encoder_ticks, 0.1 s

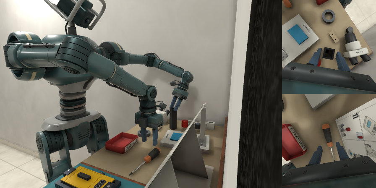R joints 90 -3 -118 82 -84 58 -7, 407 86 94, -1 8 -100, 100 0 -1, 45. L joints 78 85 -100 89 111 -84 -128, 322 466 137, -26 -35 -90, -80 59 0, 48. Torso joints 493. Base. Camera 793 -459 418, -61 77 -18, 79 62 -2
3075,2010,706,2975,1091,2707,1972,45,2940,3015,914,3056,3309,1095,594,48,493,0,0,2048

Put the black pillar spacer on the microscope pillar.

3075,2010,706,2975,1091,2707,1971,45,2920,3008,906,3054,3309,1125,589,48,493,0,0,2048
